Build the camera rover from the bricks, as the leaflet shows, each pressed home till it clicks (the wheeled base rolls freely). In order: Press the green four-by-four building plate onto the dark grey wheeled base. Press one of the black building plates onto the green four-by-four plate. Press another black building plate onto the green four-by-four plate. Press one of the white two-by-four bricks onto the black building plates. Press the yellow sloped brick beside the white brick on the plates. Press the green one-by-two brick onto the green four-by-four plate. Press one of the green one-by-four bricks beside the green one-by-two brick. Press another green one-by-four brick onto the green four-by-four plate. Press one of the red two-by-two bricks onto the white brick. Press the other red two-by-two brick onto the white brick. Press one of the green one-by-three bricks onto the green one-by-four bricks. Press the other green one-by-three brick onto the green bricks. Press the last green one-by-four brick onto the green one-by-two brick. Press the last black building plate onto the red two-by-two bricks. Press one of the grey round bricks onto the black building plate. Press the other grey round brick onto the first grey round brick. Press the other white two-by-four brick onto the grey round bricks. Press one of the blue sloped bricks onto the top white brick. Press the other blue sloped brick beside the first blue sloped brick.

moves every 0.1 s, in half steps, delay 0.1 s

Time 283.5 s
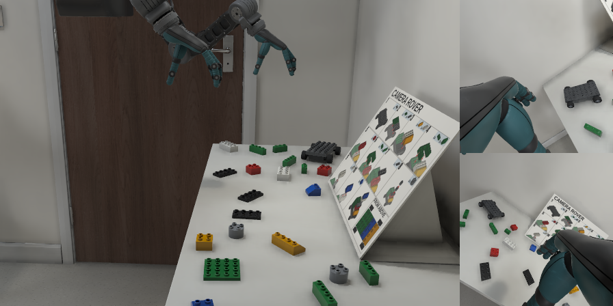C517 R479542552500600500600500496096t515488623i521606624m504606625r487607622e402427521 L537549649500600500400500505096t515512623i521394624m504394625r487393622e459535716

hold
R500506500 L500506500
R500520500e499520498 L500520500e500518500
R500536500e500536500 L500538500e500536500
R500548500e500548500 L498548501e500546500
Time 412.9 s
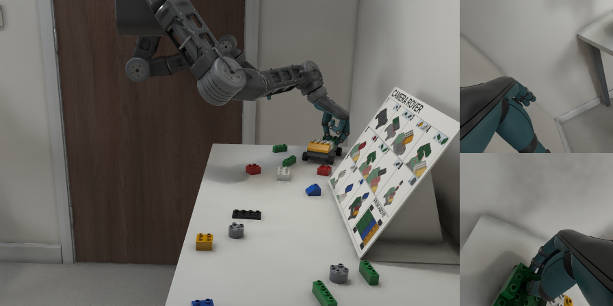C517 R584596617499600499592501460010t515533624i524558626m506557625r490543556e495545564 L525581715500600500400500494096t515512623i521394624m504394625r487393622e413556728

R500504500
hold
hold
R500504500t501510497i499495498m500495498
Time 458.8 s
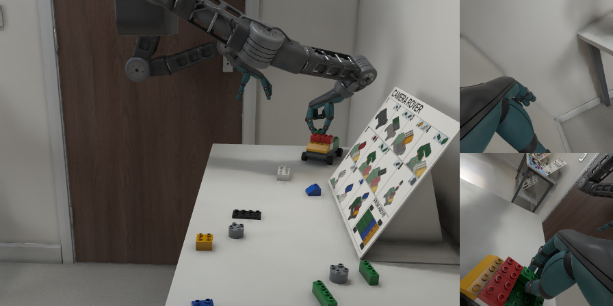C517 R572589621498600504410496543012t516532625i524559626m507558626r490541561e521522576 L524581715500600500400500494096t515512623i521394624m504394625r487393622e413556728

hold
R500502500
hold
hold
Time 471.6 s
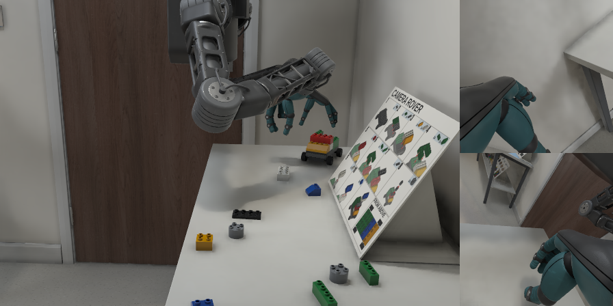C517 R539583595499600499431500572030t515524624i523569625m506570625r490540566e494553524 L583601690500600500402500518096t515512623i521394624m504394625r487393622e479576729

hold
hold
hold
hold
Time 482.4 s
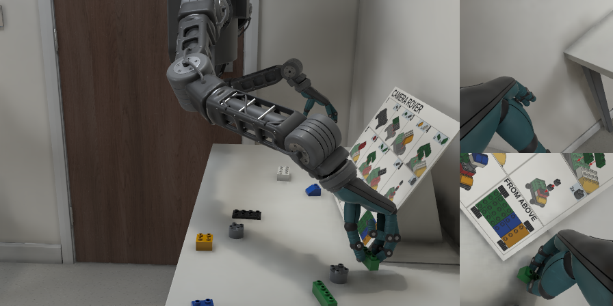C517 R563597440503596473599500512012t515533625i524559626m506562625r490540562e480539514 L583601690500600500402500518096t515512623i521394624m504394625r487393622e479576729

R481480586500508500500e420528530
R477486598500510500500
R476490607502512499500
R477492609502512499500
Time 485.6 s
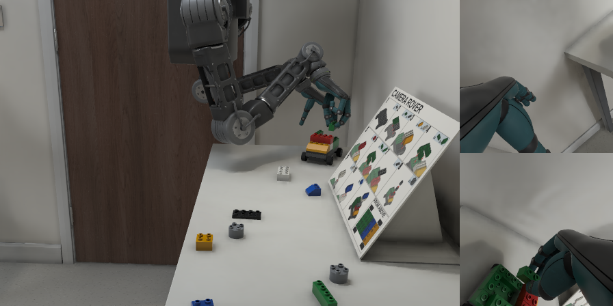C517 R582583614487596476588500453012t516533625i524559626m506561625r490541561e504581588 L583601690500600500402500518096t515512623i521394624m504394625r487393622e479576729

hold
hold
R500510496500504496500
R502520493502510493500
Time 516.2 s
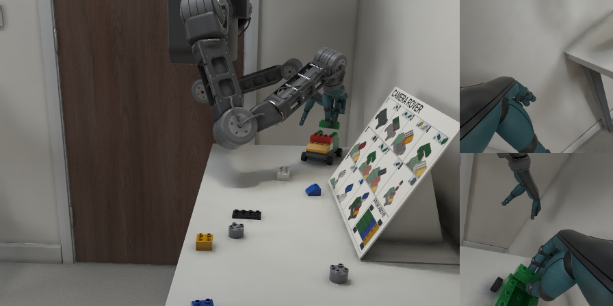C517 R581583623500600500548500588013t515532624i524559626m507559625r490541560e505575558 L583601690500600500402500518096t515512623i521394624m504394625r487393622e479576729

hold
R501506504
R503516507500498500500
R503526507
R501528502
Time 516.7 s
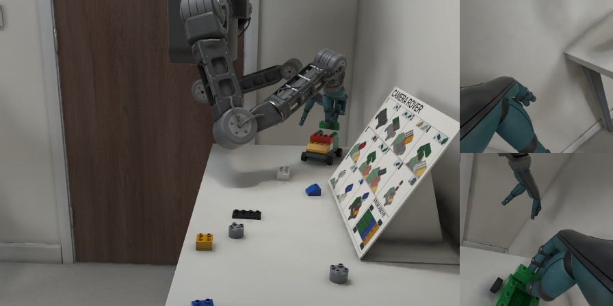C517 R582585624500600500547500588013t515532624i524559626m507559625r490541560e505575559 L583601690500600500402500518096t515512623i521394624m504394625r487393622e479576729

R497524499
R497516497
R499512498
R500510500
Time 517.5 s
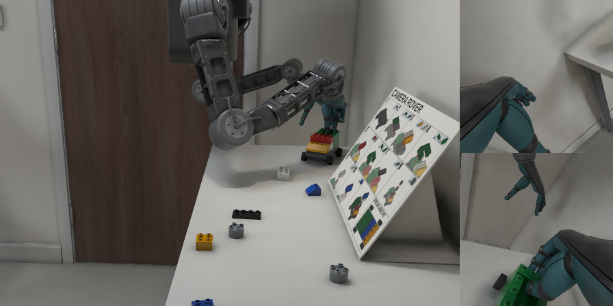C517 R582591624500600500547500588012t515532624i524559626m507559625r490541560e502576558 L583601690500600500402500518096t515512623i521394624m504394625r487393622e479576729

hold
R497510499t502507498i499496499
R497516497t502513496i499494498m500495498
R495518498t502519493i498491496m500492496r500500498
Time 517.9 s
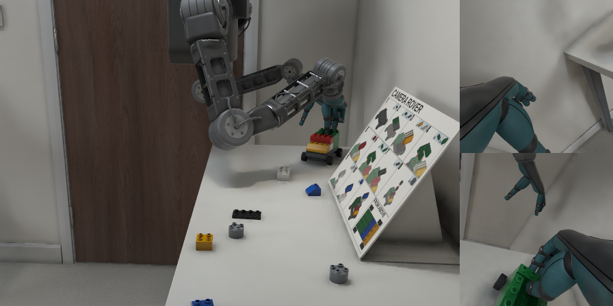C517 R582591624500600500547500588012t516532624i523559625m506559626r490541560e502576558 L583601690500600500402500518096t515512623i521394624m504394625r487393622e479576729

R496518500i498490496m500491496
R496518500r500501497
hold
R496508500
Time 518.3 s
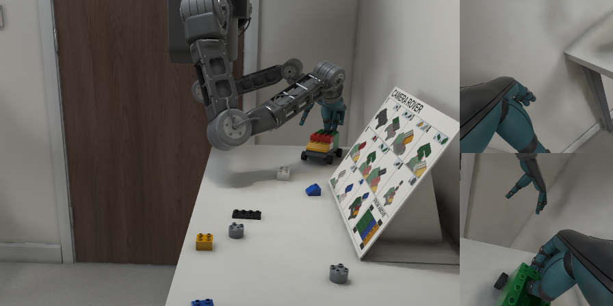C517 R581593624500600500547500588010t516534624i523559625m507559625r490542558e501576558 L583601690500600500402500518096t515512623i521394624m504394625r487393622e479576729

R498502501
R501500502t502517495i499490497r499501499
R501500502
hold
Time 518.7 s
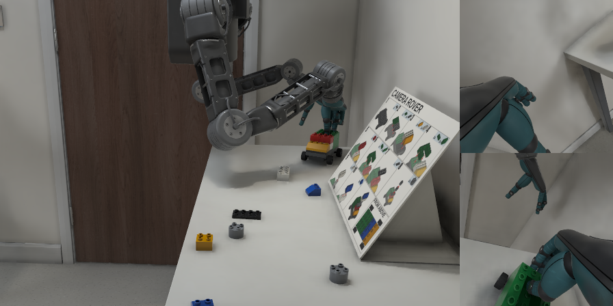C517 R582592624500600500547500588011t516533624i523559625m507559625r490543557e501576558 L583601690500600500402500518096t515512623i521394624m504394625r487393622e479576729

hold
hold
Rt501519494i499491497
Rt500512496i499494498m499495498
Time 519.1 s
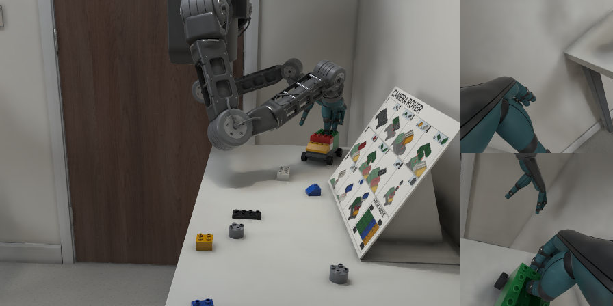C517 R582592624500600500547500588011t516533624i523558625m507558625r489543556e501576558 L583601690500600500402500518096t515512623i521394624m504394625r487393622e479576729

R500502500t500503499i500499499m500499499
Rt500498500i500502500m500501500
Rt500497500i500504500m500504500
Rt500494500i500507500m500508500r500499501
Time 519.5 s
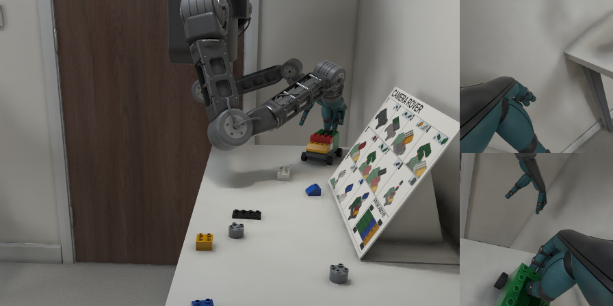C517 R582592624500600500547500588013t516531624i524559625m507559625r489543556e502576558 L583601690500600500402500518096t515512623i521394624m504394625r487393622e479576729

Rt500491500i500509500m500510500r500498504
Rt500495500m500507500r501497507
Rr501498507
Rr500499505
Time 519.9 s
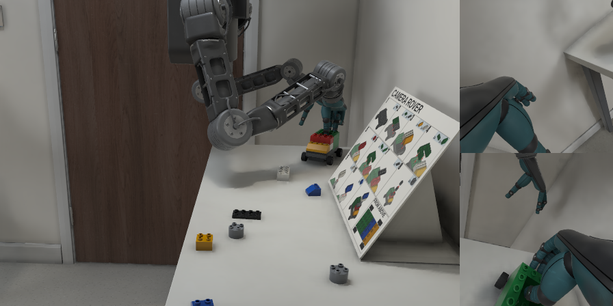C517 R582593624500600500547500588030t516524624i524568625m506569625r490541560e501576558 L583601690500600500402500518096t515512623i521394624m504394625r487393622e479576729

Rr500500503
R500498500
R500490500r500500501
R500480500
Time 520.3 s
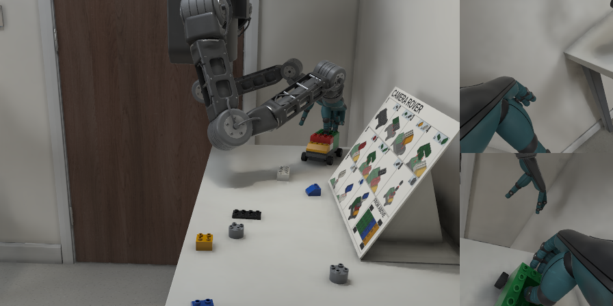C517 R582593624500600500547500588031t516524624i524569625m506570625r490540565e501576558 L583601690500600500402500518096t515512623i521394624m504394625r487393622e479576729

R502472499
R502466499
R501462502
R501466502
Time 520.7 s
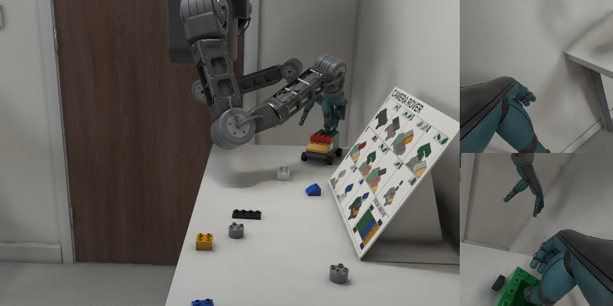C517 R582587624500600500547500588031t516524624i524569625m506570625r490540566e504575558 L583601690500600500402500518096t515512623i521394624m504394625r487393622e479576729

R500480500
hold
hold
hold
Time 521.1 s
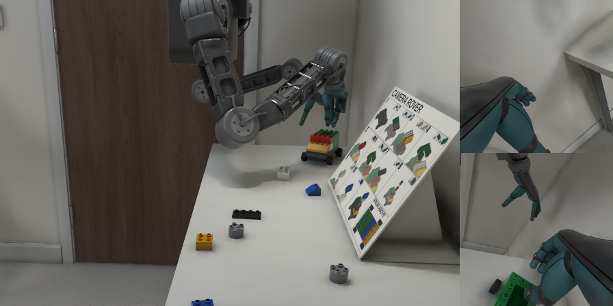C517 R582583624500600500547500588031t516524624i524569625m506570625r490540566e506574558 L583601690500600500402500518096t515512623i521394624m504394625r487393622e479576729

Rt499499500i500503501m500498499
Rt499490502i498513503m499487491
Rt499477501i496525501m499478475
Rt500470499i496530498m500477458
Rt500474497i494522496m502488465
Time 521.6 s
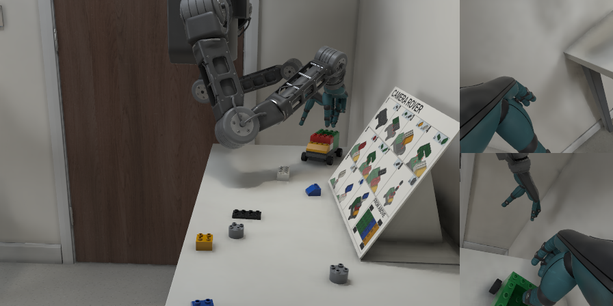C517 R582583624500600500547500588041t515514626i522583628m504555614r490540566e506574558 L583601690500600500402500518096t515512623i521394624m504394625r487393622e479576729

Ri495511497m501497480
Rt500494498m500499493
Rm500500495
Rm500500496
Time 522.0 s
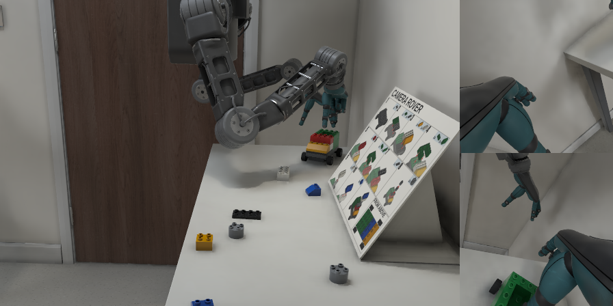C517 R582583624500600500547500588071t515488623i516605624m506543578r490540566e506574558 L583601690500600500402500518096t515512623i521394624m504394625r487393622e479576729

R498500494500502500500t500512501i499494501
R486500475500506500500t501516500i500489502e475504490
R473500450502514499500t500516495i500487500
R458502424503520501500t500513488i500488494
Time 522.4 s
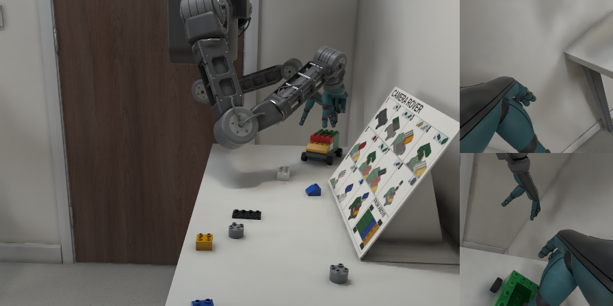C517 R581583622500600500549500587058t515499624i515599625m506543575r490540566e504575557 L583601690500600500402500518096t515512623i521394624m504394625r487393622e479576729

R450502406504524500500t501512485i500489489
R445502399504526500500t500506491i501488484e390484452
R444502397504528500500t500503495i501493491e386478459
R445502399503528501500t500507497i500496502m500500498r500500499e385472468
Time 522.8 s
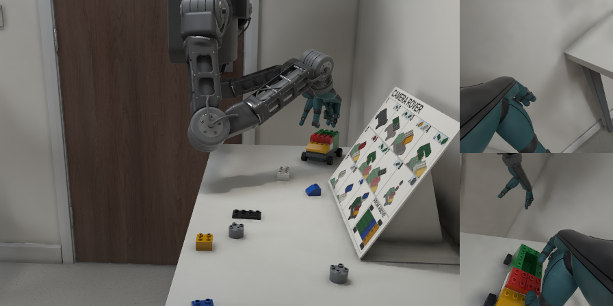C517 R571583604500600503562498578033t516514610i515581614m506543575r490540566e485573547 L583601690500600500402500518096t515512623i521394624m504394625r487393622e479576729

R447504398503528501500t501503498i500499498m500501500r500500501e387468478
R449508398503526503500t500505500i501494496m500500499r500500499e390466492
R450512395503526503500t501511498i503486490m500500497r500500497e398468506
R450514397503526501500t500502499i499501500m499500500r500501500e405472521
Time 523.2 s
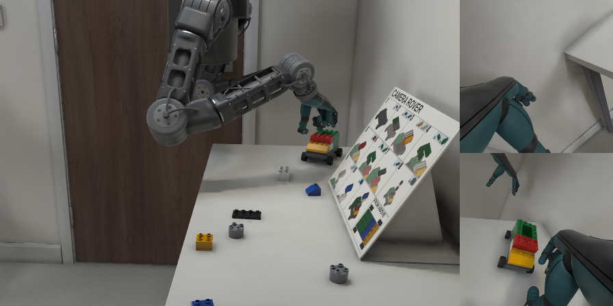C517 R560583583501600506576496564026t516519607i516575609m506544574r490540566e461567543 L583601690500600500402500518096t515512623i521394624m504394625r487393622e479576729

R447516398503526501500t500495499i499506500m500500502r500500502e411476531
R444516402503526503500e421480540
R440516403503528503500m500500501
R440516403503528503500
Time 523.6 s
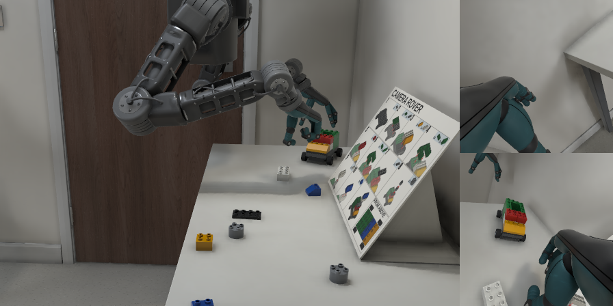C517 R549586562501600509587495549026t516519606i516576607m506543574r490540566e442561549 L583601690500600500402500518096t515512623i521394624m504394625r487393622e479576729

R442518402503526503500
R444516402503526503500
R444516402503528503500
R446516401504528505500
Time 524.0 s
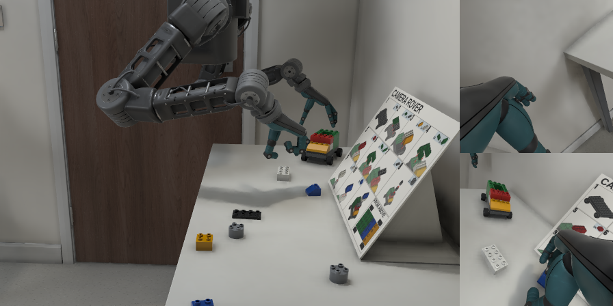C517 R537590541501599512595495531028t516517606i516577607m506543574r490540566e432558557 L583601690500600500402500518096t515512623i521394624m504394625r487393622e479576729

R446516401504526505500
R446516401503526503500
R444516402503526503500
R444516402504526505500
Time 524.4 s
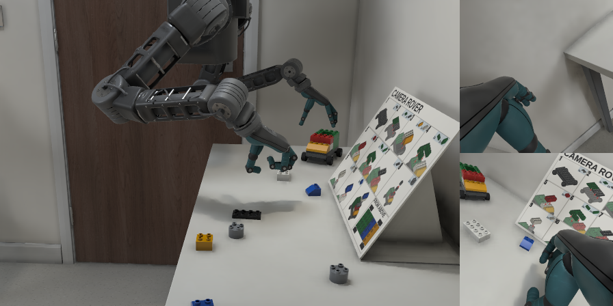C517 R525593520502599515599497511028t516517606i516577607m506543574r490540566e429556559 L583601690500600500402500518096t515512623i521394624m504394625r487393622e479576729

R449514404502524506500
R458512422501520504500
R471508445501514504500
R486506473501508502500
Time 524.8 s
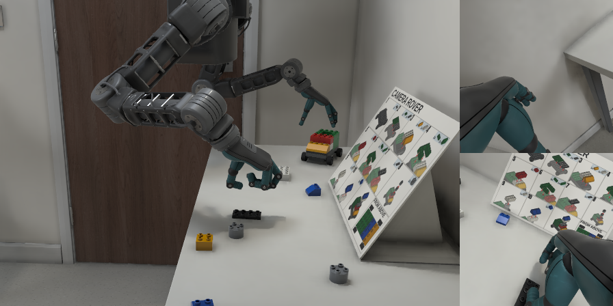C517 R515595501502599517600499494028t516517606i516577607m506543574r490540566e429556557 L583601690500600500402500518096t515512623i521394624m504394625r487393622e479576729

hold
hold
R499502503t500499500i500501500
R498510505t499493507i499507508
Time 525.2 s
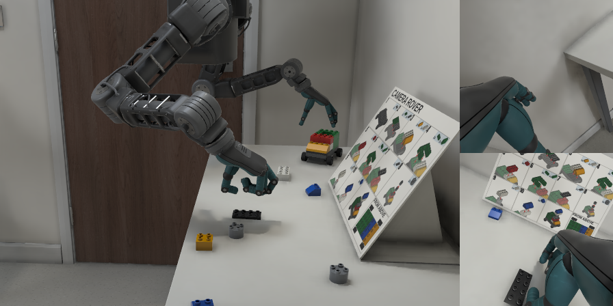C517 R513596497502598518600500491028t516517606i516577607m506543574r490540566e430555556 L583601690500600500402500518096t515512623i521394624m504394625r487393622e479576729

R500522511
R499532515
R499536515t500498503i500501502
R499536509
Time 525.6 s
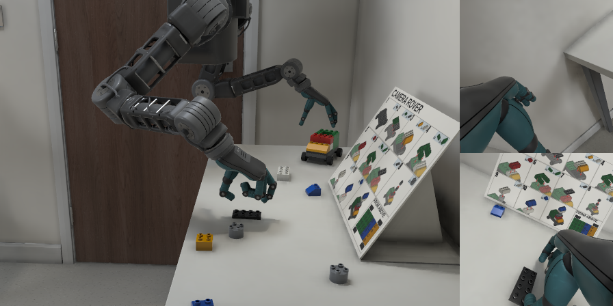C517 R513600499502598517600500491038t515511613i515584615m506543574r490540566e429556558 L583601690500600500402500518096t515512623i521394624m504394625r487393622e479576729

R500532504t500500501
R501524502
R500518500
R500514500
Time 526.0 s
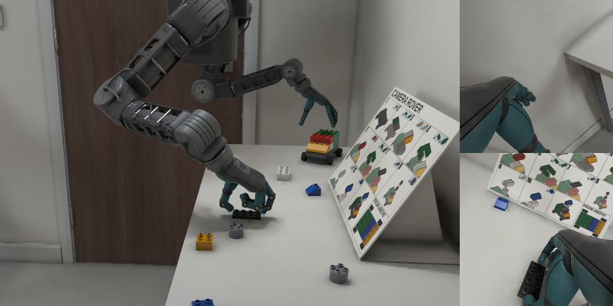C517 R513607500502598517600500491039t515510615i515584616m506543574r490540566e430558560 L583601690500600500402500518096t515512623i521394624m504394625r487393622e479576729

R500510500
R500506500
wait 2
R498506501t499504500i500496500m500500499r500500499
Rt499507499i500494499m500500497r500500497
hold
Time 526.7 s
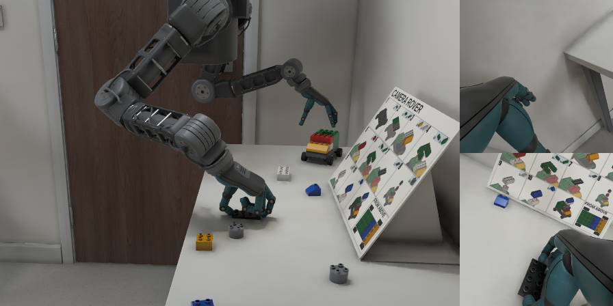C517 R513609500502598517600500491039t516510615i515584616m506543574r490540566e431558560 L583601690500600500402500518096t515512623i521394624m504394625r487393622e479576729

Rm500500497r500500497
R501502502m500500497r500501497
R501496502
R500490500
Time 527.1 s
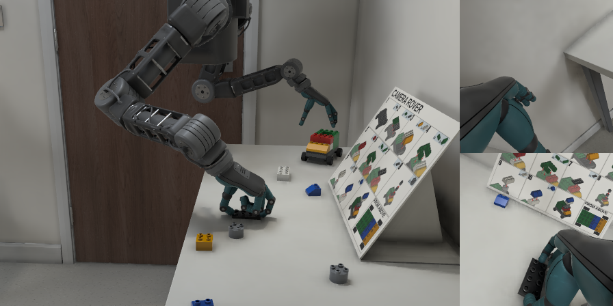C517 R513609500502598517600500491037t516511614i515583615m506544570r490541562e431559560 L583601690500600500402500518096t515512623i521394624m504394625r487393622e479576729

R500486500
Ri500496499m500500499
Rt501504499m500500498r500500499
Rt501505499i501494499r500501498
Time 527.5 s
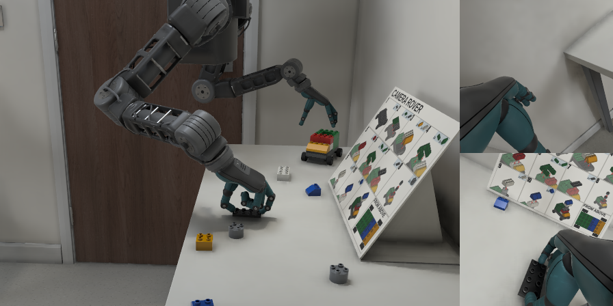C517 R513607500502598517600500491034t515513614i515581615m506544569r490541561e430558560 L583601690500600500402500518096t515512623i521394624m504394625r487393622e479576729

Rt501507499i501494499m500501498r500501498
R500494500t500508499i501493499m500501498r500501498
R500474504t500507499i501494499m500500497r500501498
R499452515500502500500t500505499i501495499m500500497r500501498
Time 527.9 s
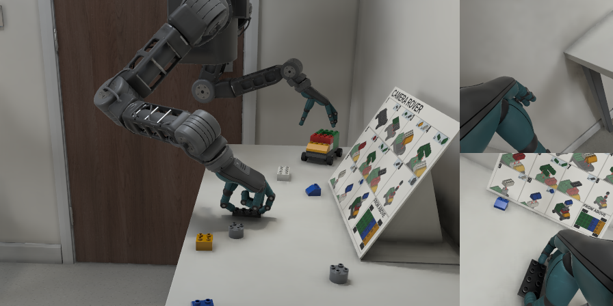C517 R513606500502598517600500491035t515513614i515581615m506544566r490542559e430558560 L583601690500600500402500518096t515512623i521394624m504394625r487393622e479576729

R501444547500506500500r500500498
R501450583500508500500t500504499i500496499
R506464607500512500500
R517478609500514500500t500503499i500497499m500500501r500500501
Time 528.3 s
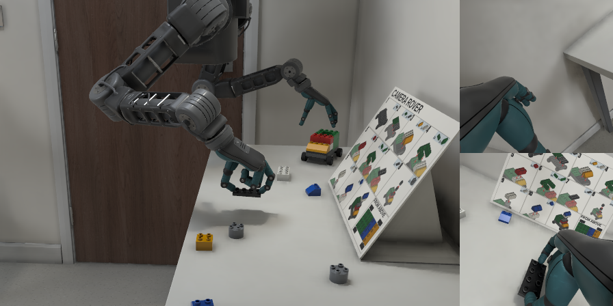C517 R513596509502599517599500487035t515513613i516581615m506544563r490543556e425556566 L583601690500600500402500518096t515512623i521394624m504394625r487393622e479576729

R548486587500514500500t500503500
R580488560500514500500e526530507
R602488539502512499500m500500501e548544475
R609490534502510499500t500503499r500499501
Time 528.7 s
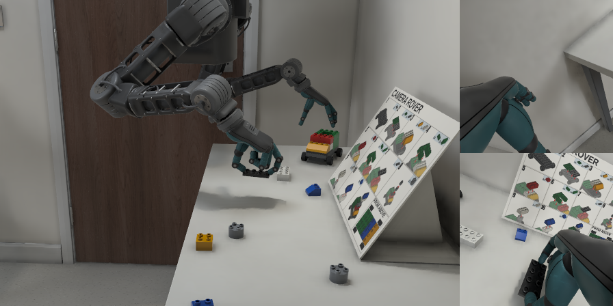C517 R522592528504599516597500477035t515513613i515581614m506544564r490543557e424558576 L583601690500600500402500518096t515512623i521394624m504394625r487393622e479576729

R604492544500508500500
R598494557500508500500
R593494570500506500500
R585494577500506500500
